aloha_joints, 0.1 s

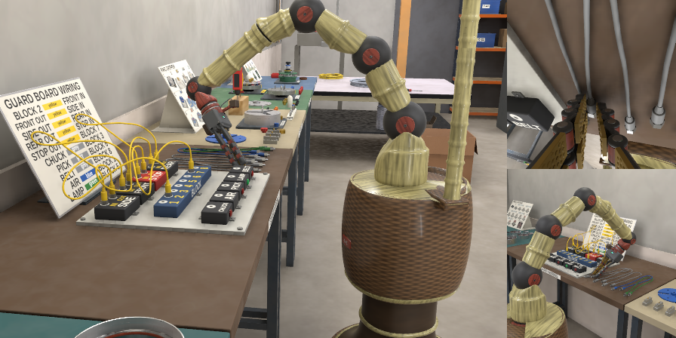R joints 25 29 19 81 19 87 -4, 517 -129 887, -37 54 -76, -54 -79 -29, 12. Torso joints 88. Base. Camera 851 1497 1322, -22 -94 -27, -97 23 1
[0.443, 0.511, 0.332, 1.421, 0.333, 1.521, -0.070, 0.09, 0.088, 0.000, 0.000, 0.000]

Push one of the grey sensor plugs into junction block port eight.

[0.439, 0.464, 0.325, 1.443, 0.328, 1.511, -0.053, 0.00, 0.088, 0.000, 0.000, 0.000]
